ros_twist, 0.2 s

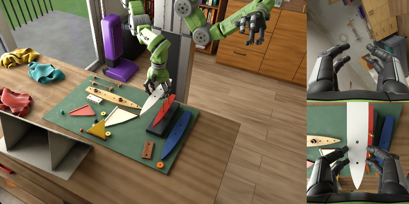R 460 167 170, 0 0 -100, 0 100 0, 41, tips 19 -29 146, 18 28 145, -18 27 145, -18 -30 146. L 343 482 491, 100 0 -9, -8 49 -87, 39, tips 18 28 147, 18 -27 146, -18 -28 147, -18 28 147. Base. Camera 1243 534 935, -65 -32 -69, -45 89 1

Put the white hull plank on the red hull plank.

right_twist: {linear: {x: -0.007, y: 0.033, z: -0.005}, angular: {x: 0.00, y: 0.01, z: 0.04}}
right_gripper: {position: 0.027}
right_thumb: {thumb_x: 0.000, thumb_y: 0.000, thumb_z: 0.000}
right_index: {index_x: 0.000, index_y: 0.000, index_z: 0.000}
right_middle: {middle_x: 0.000, middle_y: 0.000, middle_z: 0.000}
right_ring: {ring_x: 0.000, ring_y: 0.000, ring_z: 0.000}
left_twist: {linear: {x: 0.000, y: 0.000, z: 0.000}, angular: {x: 0.00, y: 0.00, z: 0.00}}
left_gripper: {position: 0.039}
left_thumb: {thumb_x: 0.000, thumb_y: 0.000, thumb_z: 0.000}
left_index: {index_x: 0.000, index_y: 0.000, index_z: 0.000}
left_middle: {middle_x: 0.000, middle_y: 0.000, middle_z: 0.000}
left_ring: {ring_x: 0.000, ring_y: 0.000, ring_z: 0.000}
cmd_vel: {linear: {x: 0.000, y: 0.000}, angular: {z: 0.00}}
